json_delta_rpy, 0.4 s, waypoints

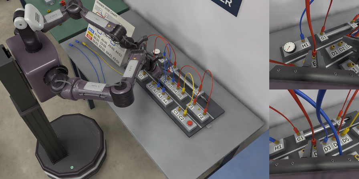R 635 -322 107, 70 -25 -67, -34 -94 0, 12. L 636 -184 106, 62 -35 -70, -50 -87 0, 12. Base. Camera -75 -1072 1333, 32 50 -80, 81 -58 -4

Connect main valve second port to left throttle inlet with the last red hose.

{"right": {"position": {"x": -1.0, "y": 0.1, "z": -8.1}, "rotation": {"roll": -0.3, "pitch": -0.2, "yaw": -0.5}, "grip": 0.00}, "left": {"position": {"x": -0.2, "y": -1.3, "z": -7.8}, "rotation": {"roll": -0.3, "pitch": -0.2, "yaw": 0.5}, "grip": 0.00}}
